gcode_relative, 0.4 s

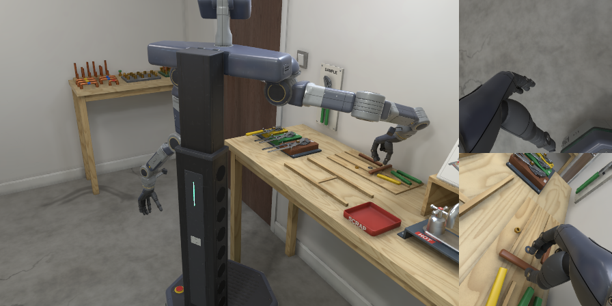R 384 -535 916, 0 0 -100, 47 88 0, 24, tips 15 27 124, 23 67 125, 6 66 125, -10 40 66, -21 39 59. L 107 468 496, -9 -47 -88, -15 -87 48, 96, tips 15 12 123, 21 -106 124, 4 -106 125, -13 -107 122, -28 -104 102. Base. Camera -1203 -769 1612, 78 47 -41, 52 -86 0

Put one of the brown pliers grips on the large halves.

T1 G91 G1 X-7.5 Y6.0 Z-23.0 A0.4 B-0.3 C0.0 S23.7
